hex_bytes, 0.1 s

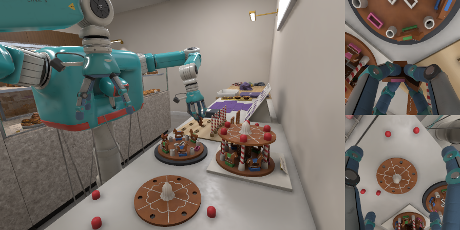R -168 88 412, 0 100 -1, 46 1 89, 126, tips 0 -73 123, 72 0 123, 0 72 123, -72 0 123. L 111 230 765, 19 98 -9, -87 21 45, 11, tips 0 12 123, 12 0 123, 0 -13 123, -12 0 124. Base. Camera 1224, -1 27 96, 100 5 0

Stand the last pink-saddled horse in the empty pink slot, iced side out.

8008008008008008000008008008008008008008008008008008008008A17C48118277FC99DFFF800800800800800800800800800800800800800800800
